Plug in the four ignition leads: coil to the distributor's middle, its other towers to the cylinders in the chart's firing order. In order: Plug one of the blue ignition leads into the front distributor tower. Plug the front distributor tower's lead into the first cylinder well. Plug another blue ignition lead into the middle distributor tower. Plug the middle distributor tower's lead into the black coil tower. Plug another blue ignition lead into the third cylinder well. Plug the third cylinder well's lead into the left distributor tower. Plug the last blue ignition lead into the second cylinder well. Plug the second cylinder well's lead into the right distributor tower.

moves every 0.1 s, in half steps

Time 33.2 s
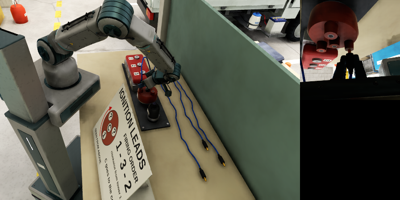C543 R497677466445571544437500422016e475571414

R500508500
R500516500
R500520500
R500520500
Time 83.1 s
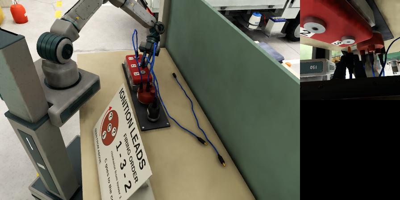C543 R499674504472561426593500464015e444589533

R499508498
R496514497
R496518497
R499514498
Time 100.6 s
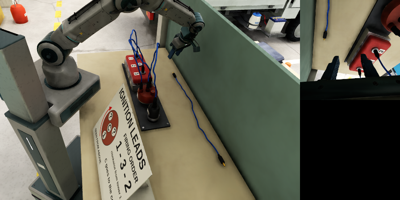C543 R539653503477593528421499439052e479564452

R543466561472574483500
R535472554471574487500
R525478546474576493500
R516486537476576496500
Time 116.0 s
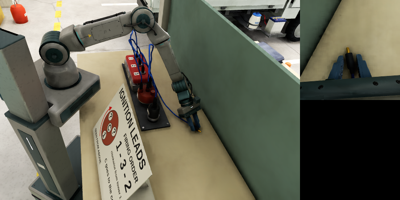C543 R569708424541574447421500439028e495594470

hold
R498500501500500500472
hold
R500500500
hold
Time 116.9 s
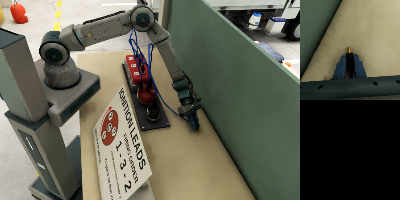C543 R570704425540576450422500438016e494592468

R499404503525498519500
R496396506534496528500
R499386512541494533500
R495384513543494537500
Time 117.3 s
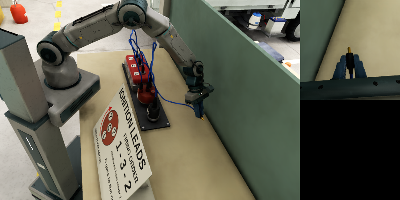C543 R569686426528590466423500436016e487575441

R494382519545494538500
R491380522545494538500
R488376526545494538500
R484376530541494538500
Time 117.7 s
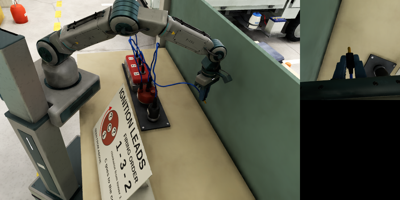C543 R567658431500600500426500433016e482575425

R481376534536496533500
R478376537530500530500
R472378543525500523500
R467384552518500518500
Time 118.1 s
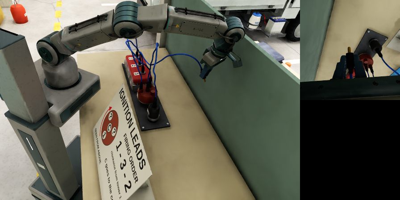C543 R562633439483596520427501432016e484577426

R456392560511502513500
R443406566508502507500e463440507
R423442566508498507500e445430491
R409486564509496509500
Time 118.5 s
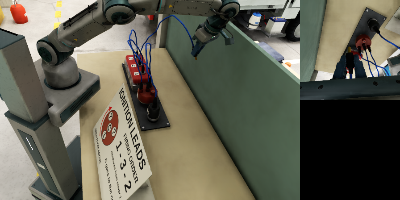C543 R549618452477594525427500432016e477566428

R406536553513492514500
R410572539517488516500
R418594524519486520500
R426604516519484522500
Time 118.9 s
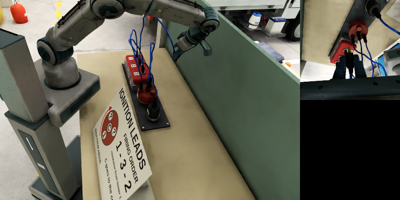C543 R531632459464587533433500426016e469560423

R430608512519484522500
R435610507518486523500
R442608504515488522500
R448606503514488520500
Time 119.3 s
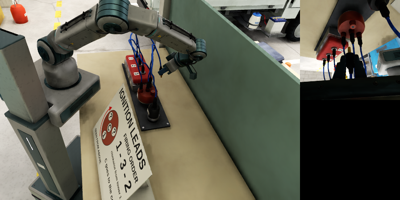C543 R519655461448576538441500419016e474569416

R458596501512488516500
R469582500509492513500
R482562500507494510500
R489546501505496506500
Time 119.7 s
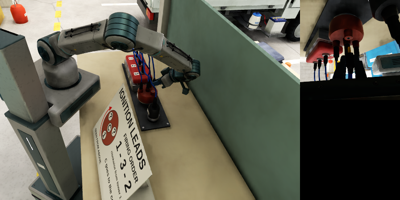C543 R513671461439568540446500416016e480581412

R496526500
hold
R500500500
hold
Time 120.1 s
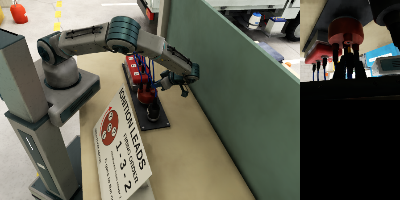C543 R513673461438568540446500416016e481584412

hold
R499504503
R495508504
R495512504
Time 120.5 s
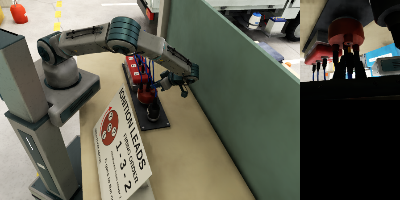C543 R512674462438568540446500416016e481584412

R499512503
R500512500
R500512500e504512494
R500510500
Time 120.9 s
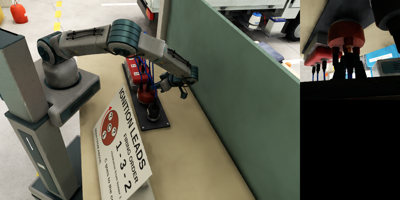C543 R512676462438567540446500416016e482586411

R500512500
hold
hold
hold
hold
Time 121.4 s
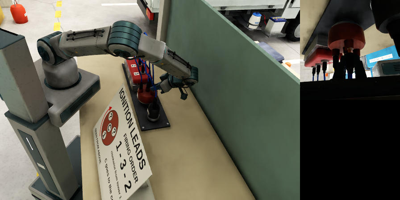C543 R513677461438568540446501416016e482587411

R498510501
R498518501
R498522501
R498522501
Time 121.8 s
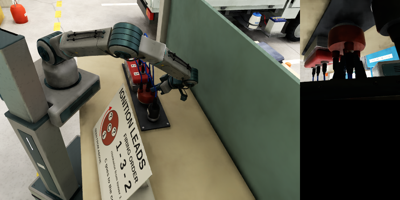C543 R513679461438567540446501416016e483588411

R498522501
R498518501498500501500
hold
hold
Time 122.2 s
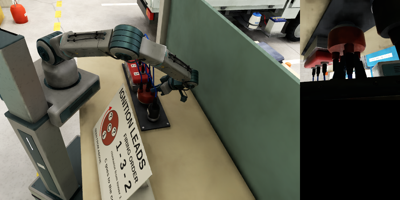C543 R513680461437566541446500416016e484590411

R496508502
R496500502
R496498502
hold
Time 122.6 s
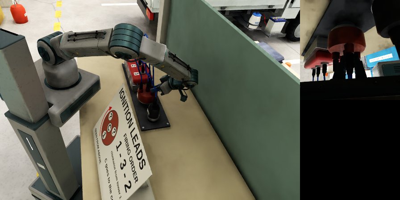C543 R513680461438567540446500416016e483589411

hold
R498498501500500500514
R498500501500500500509
hold
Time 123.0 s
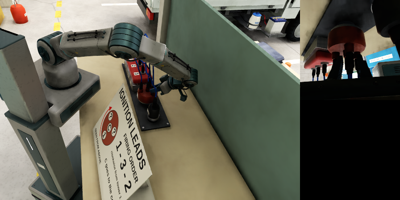C543 R513680462438567540446500416030e483588411

hold
hold
hold
R520480486
R542458468499500498500
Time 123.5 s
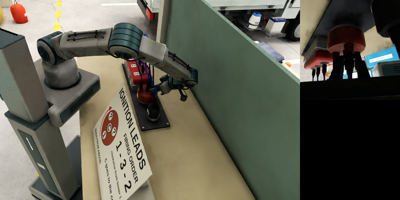C543 R514679461438567540446500416025e483588411

R563444447497500495500
R569442433494500492520
R568450425492500488500
R560464426490500485500
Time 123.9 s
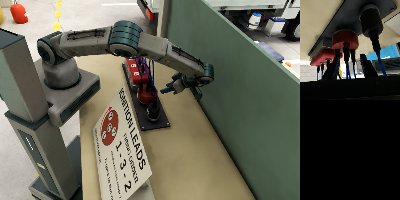C543 R527667448442572538446500416045e483587412

R548478434490500485500
R535486449492500488500
R519494471495500494500
hold
